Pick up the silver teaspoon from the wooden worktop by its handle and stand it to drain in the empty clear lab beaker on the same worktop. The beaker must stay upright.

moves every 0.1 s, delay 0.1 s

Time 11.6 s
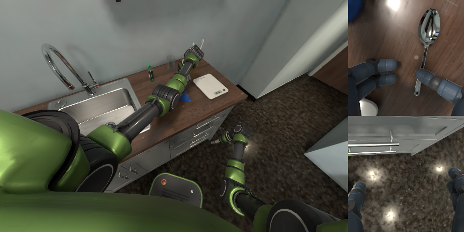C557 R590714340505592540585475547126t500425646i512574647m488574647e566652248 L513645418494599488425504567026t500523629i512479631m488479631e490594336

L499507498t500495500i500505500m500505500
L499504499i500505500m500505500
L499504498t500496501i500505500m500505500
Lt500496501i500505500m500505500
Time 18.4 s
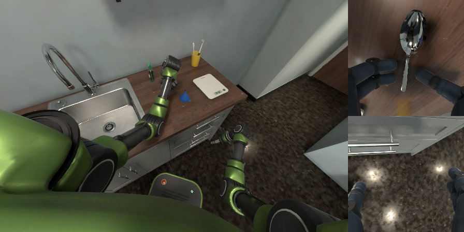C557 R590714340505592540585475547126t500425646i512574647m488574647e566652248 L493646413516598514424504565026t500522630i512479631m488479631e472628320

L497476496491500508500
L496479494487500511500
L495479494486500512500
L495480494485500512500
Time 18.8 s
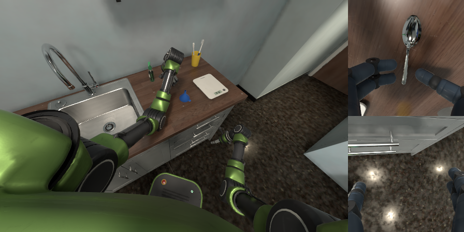C557 R590714340505592540585475547126t500425646i512574647m488574647e566652248 L492638412508600504423503564026t500522630i512479631m488479631e474622325

L495481493486500512500
L496485495490500509500
L498491496494500505500
hold
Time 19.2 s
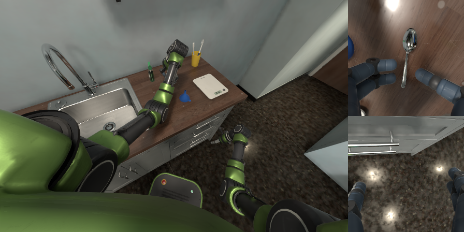C557 R590714340505592540585475547126t500425646i512574647m488574647e566652248 L490633410496599490423503564026t500522630i512479631m488479631e478613330

hold
L499499499
hold
L503502504
L510507511
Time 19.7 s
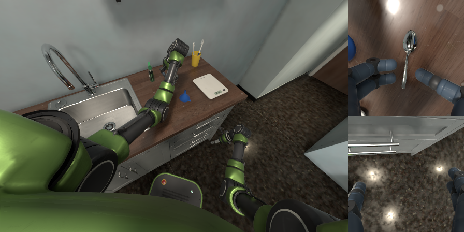C557 R590714340505592540585475547126t500425646i512574647m488574647e566652248 L490632410495599488423504564026t500522630i512479631m488479631e479612331

L517513518501501500500
L521518522
L521522522501502500500
L517525518
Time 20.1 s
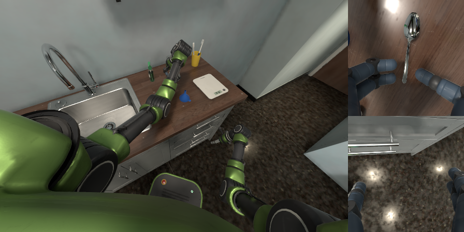C557 R590714340505592540585475547126t500425646i512574647m488574647e566652248 L496637416494599488423503564026t500522630i512479631m488479631e481607333

L512525512501502499500
L506522506
L502517501
L500513499
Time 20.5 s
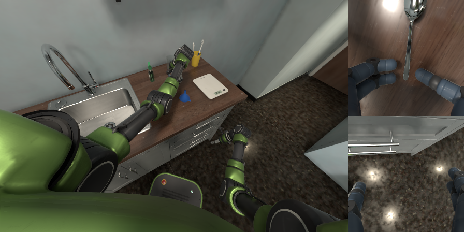C557 R590714340505592540585475547126t500425646i512574647m488574647e566652248 L499645420495599489425504566026t500522630i512479631m488479631e483602335

L500509499t500495500i500505500m500505500
L500506499
Lt500495500i500505500m500505500
Lt500495500i500505500m500505500
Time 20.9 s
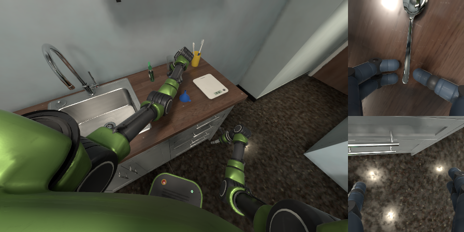C557 R590714340505592540585475547126t500425646i512574647m488574647e566652248 L500647420495599489425503566018t500518629i512483631m488483631e483603335

Li500505500m500505500
Lt500496501i500505500m500505500
Lt500496501i500505500m500505500
Li500505500m500505500
